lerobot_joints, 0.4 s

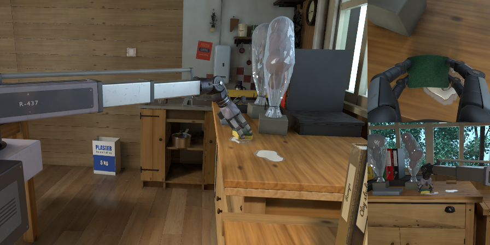R joints 46 172 205 -19 -60 125, 678 -757 28, 15 -56 -82, -97 -25 0, 69, tips 18 -43 146, 18 42 147, -18 41 147, -18 -44 147. Torso joints 811. Camera -643 -578 376, 97 6 -23, 7 -100 2
{"j1.pos": 46.3, "j2.pos": 172.3, "j3.pos": 205.3, "j4.pos": -18.9, "j5.pos": -59.8, "j6.pos": 124.7, "grip.pos": 55, "thumb_x.pos": 18.4, "thumb_y.pos": -42.9, "thumb_z.pos": 146.4, "index_x.pos": 18.4, "index_y.pos": 41.8, "index_z.pos": 146.7, "middle_x.pos": -18.4, "middle_y.pos": 41.5, "middle_z.pos": 146.9, "ring_x.pos": -18.4, "ring_y.pos": -44.1, "ring_z.pos": 146.6, "t1.pos": 811.3}

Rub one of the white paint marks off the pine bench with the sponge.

{"j1.pos": 47.4, "j2.pos": 159.7, "j3.pos": 192.4, "j4.pos": -18.3, "j5.pos": -59.8, "j6.pos": 123.5, "grip.pos": 54, "thumb_x.pos": 18.4, "thumb_y.pos": -40.9, "thumb_z.pos": 147.4, "index_x.pos": 18.4, "index_y.pos": 42.5, "index_z.pos": 147.2, "middle_x.pos": -18.4, "middle_y.pos": 35.9, "middle_z.pos": 146.5, "ring_x.pos": -18.4, "ring_y.pos": -32.9, "ring_z.pos": 145.7, "t1.pos": 813.3}
